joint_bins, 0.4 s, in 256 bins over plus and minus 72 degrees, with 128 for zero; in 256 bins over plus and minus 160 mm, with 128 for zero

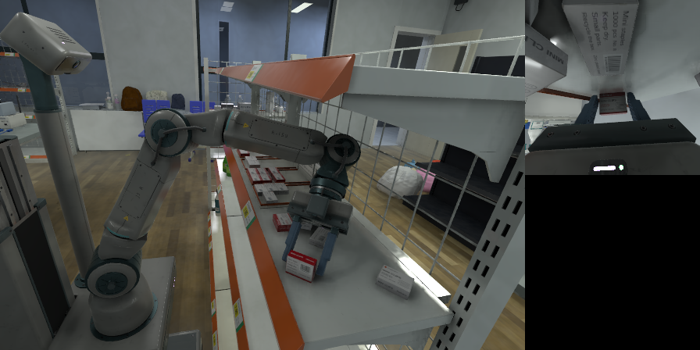R joints -8 21 -29 81 -32 97 -69, 455 -235 974, -46 -53 -71, 75 -66 0, 53. Torso joints 257. Base. Camera 290 -560 1280, 22 90 -38, 98 -21 5

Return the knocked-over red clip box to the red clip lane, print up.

128 128 128 127 128 129 127 86 128 128 128 128
